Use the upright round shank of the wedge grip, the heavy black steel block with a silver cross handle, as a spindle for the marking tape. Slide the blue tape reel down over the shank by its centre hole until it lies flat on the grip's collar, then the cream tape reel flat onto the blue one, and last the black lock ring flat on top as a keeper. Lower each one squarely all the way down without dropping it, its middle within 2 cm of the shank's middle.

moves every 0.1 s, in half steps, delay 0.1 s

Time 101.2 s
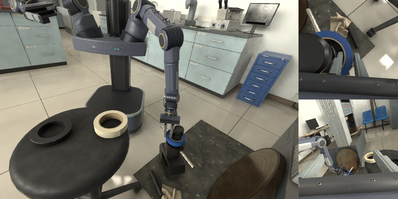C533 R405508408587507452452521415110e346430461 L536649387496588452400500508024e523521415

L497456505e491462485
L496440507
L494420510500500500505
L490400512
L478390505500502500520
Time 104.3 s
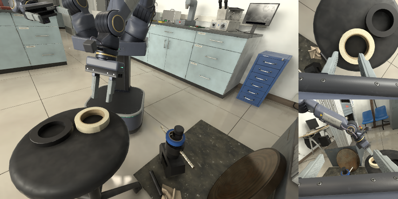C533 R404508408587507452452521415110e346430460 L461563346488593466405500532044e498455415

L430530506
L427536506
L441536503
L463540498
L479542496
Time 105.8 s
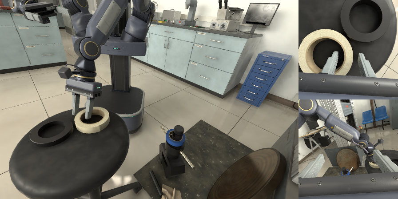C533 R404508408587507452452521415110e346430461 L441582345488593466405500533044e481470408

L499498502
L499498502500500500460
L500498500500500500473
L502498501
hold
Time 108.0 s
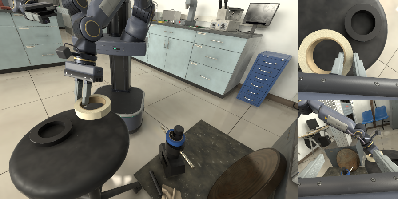C533 R404508408587507452452521415110e346430461 L444568346488593466405500533019e486459412

L603510546500494500500
L608512550500492500500
L607512549500492500500e540474518
L608512547500494500500
L608516547501494498500
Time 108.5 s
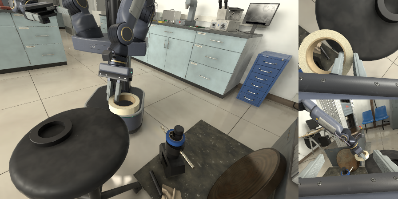C533 R404508408587507452452521415110e346430461 L470572358490593465404500526019e497452417

L605522547501492498500
L600532547501492498500
L597544545500492500500
L589558540500492500500
L586570540498492499500
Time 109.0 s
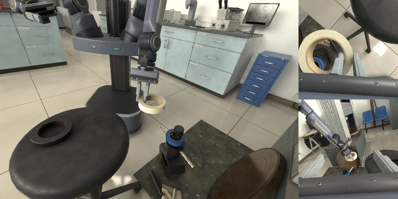C533 R405508408587507452452521415110e346430460 L496579369493593465402500520019e508452419

L581578537498494499500e515562472
L576580534500494500500e528570475
L576582534501492498500e530574479
L574582533501492498500e532580483
L574582533498492499500
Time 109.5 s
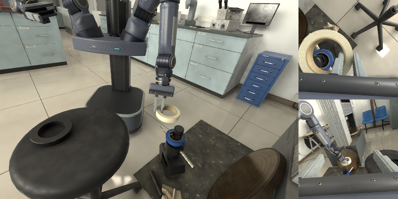C533 R405508408587507452452521415110e346430460 L515597378494593465401500515019e514467413

L572582532498494499500
L562574530498494499500
L552566523500494500500
L531546515
L518532509
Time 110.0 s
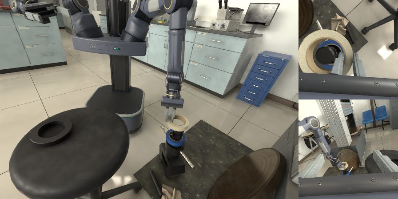C533 R405508408587507452452521415110e346430460 L533619386497593464400500508019e524487412

L507514504
hold
hold
hold
hold
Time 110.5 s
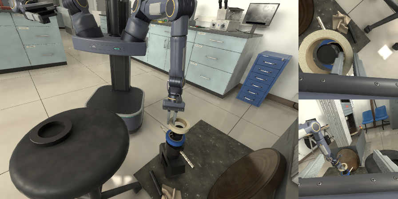C533 R405508408587507452452521415110e346430460 L536624387497593465400500508019e526491413

L500512500
L499524502
L499534502
L500536500
L499546502
L501552503
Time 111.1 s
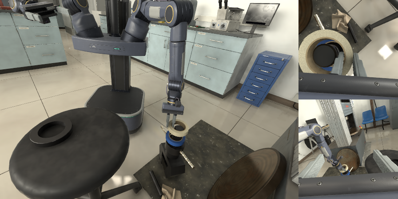C533 R405508408587507452452521415110e346430460 L536630387497593465400500508019e526498413

L502550501
L500542500
L500530500
L499520502
hold
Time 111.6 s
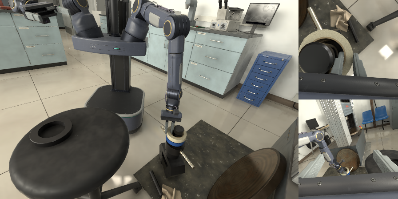C533 R405508408587507452452521415110e346430460 L536642387497593465400500508019e526510414

L500500500
hold
hold
L500500500500500500514
L500500500500500500506
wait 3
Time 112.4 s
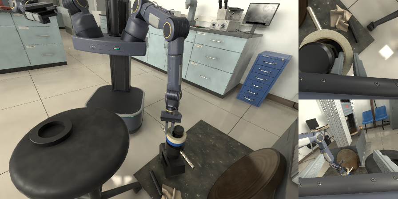C533 R405508408587507452452521415110e346430460 L536643387497593464400500508020e526511415

hold
hold
hold
L501492503
L500478504
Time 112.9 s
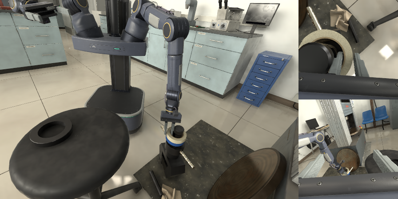C533 R405508408587507452452521415110e346430460 L535643387497593464400500508025e526511415

L496458507
L494440510
L485424512500500500512
L475406506
L460402496498504499500
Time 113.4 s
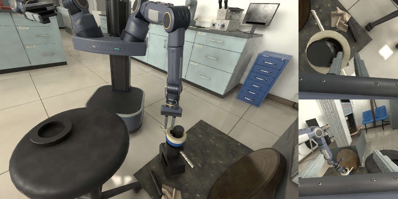C533 R405508408587507452452521415110e346430460 L534632389497593464400500508025e524500412

L445408482499510497500
L431414471500512496500
L427416466500512496500
L426414467499512497500
L426414467499512497500
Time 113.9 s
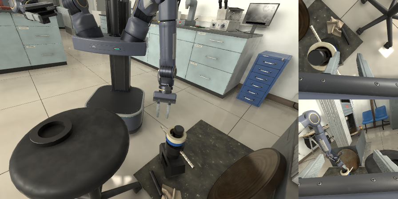C533 R405508408587507452452521415110e346430460 L520608384497593464401503515037e510476409

L427416466499512497500
L425418465499512497500
L425422465500510496500
L416426464500510496500
L413438462499512497500
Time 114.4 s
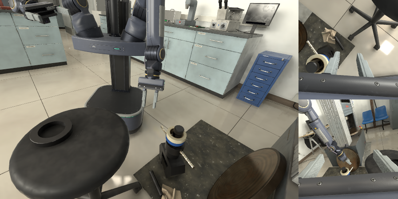C533 R405508408587507452452521415110e346430460 L501587374496593464403506525037e497456414

L405446456499512497500
L403460455499512497500
L400470453499512497500
L398478452499512497500
L395480450499510497500e456516491
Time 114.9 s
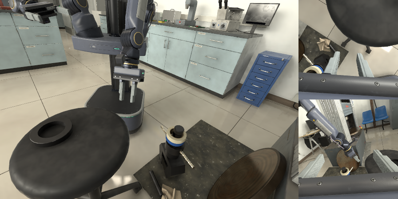C533 R404508408587507452452521415110e346430460 L477575363496593464407509535037e489450418

L397480454499510497500
L395480453499512497500
L398482452498512496500
L395480453498512496500
L393480451499512497500
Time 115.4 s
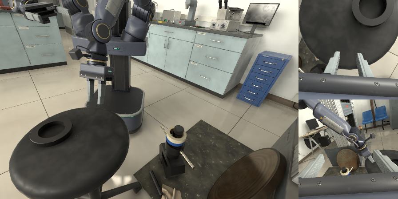C533 R404508408587507452452521415110e346430460 L453571352495593465410511543037e479455415

L398480452499510497500
L405482456499510497500e447552490
L416484464499510497500
L432486469498508499500
L457490478498504499500
